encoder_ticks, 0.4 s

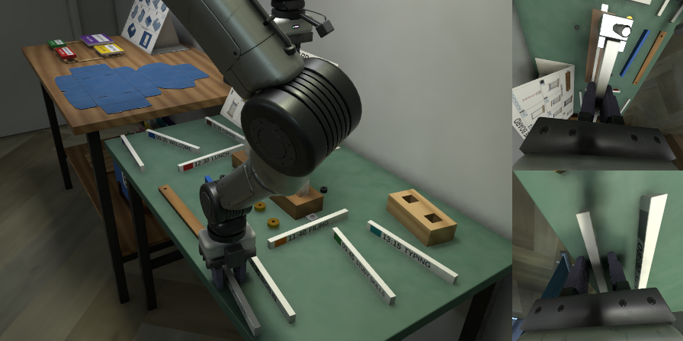R joints 31 41 -108 93 25 -49 6, 209 -238 734, 0 -1 -100, 99 -16 0, 32. L joints 80 10 -108 89 79 -71 -7, 476 -33 1051, 1 0 -100, -100 1 -1, 11. Torso joints 551. Camera -94 -813 1337, 46 73 -50, 85 -53 1
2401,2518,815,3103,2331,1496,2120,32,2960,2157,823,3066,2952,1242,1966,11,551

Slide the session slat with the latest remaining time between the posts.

2401,2519,815,3105,2331,1495,2120,0,2921,2142,798,3022,2927,1276,1954,0,550
